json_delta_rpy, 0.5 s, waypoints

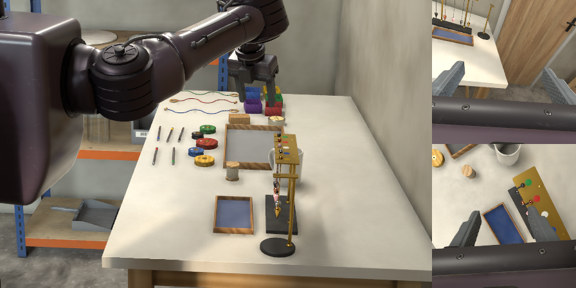R 690 -353 286, 38 -10 -92, -27 -96 0, 66. L 461 129 216, -13 -98 -17, -96 8 28, 110. Camera -949 -570 750, 93 18 -33, 20 -98 3

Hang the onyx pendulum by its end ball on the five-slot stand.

{"right": {"position": {"x": 1.6, "y": 0.1, "z": 0.2}}, "left": {"position": {"x": 0.0, "y": 0.1, "z": 0.0}, "rotation": {"roll": 0.0, "pitch": -0.1, "yaw": 0.0}}}
